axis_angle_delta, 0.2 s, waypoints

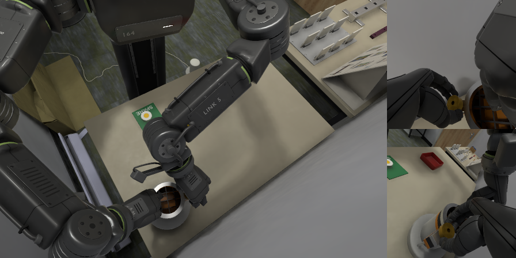R 572 -162 168, 0 0 -100, -24 97 0, 20, tips 13 23 104, 20 57 105, 6 55 105, -9 36 47, -18 35 43. L 586 -54 168, 0 1 -100, -91 -42 0, 21, tips 12 -23 104, 20 -56 105, 5 -57 106, -8 -35 47, -19 -35 42. Base. Camera 640 -125 722, -35 24 -90, 38 92 10

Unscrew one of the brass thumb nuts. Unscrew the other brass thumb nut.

right position: 0.0 0.0 0.0; rotation: -0.10 0.01 -1.00 4.5; gripper: 2.3; thumb: 0.0 -0.2 0.0; index: 0.0 0.2 0.0; middle: 0.0 0.2 0.0; ring: 0.0 0.0 0.0; little: 0.0 0.0 0.0
left position: -0.1 -0.1 -0.1; rotation: 0.01 0.02 -1.00 4.0; gripper: 2.4; thumb: 0.0 0.2 0.0; index: 0.0 -0.2 0.0; middle: 0.0 -0.2 0.0; ring: 0.0 0.0 0.0; little: 0.0 0.0 0.0
